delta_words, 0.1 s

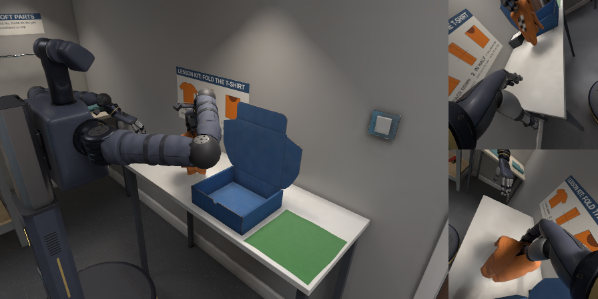R -130 496 1155, -5 100 9, -43 -10 90, 0, tips 9 50 120, 18 57 126, 2 59 128, -13 50 122, -27 51 109. L -453 616 1371, 16 99 -5, -96 16 21, 96, tips 15 12 123, 21 -106 124, 4 -106 125, -12 -107 122, -28 -101 104. Base. Camera 1549, 1 44 90, 100 -1 0

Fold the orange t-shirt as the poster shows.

R right 17 near 11 tipaway 1 ccw 6 tipleft 1t511522488i502479491m503485493r501499500l500500500 L right 0t500500500i500500500m500500500r500499500l499497498 B500500500
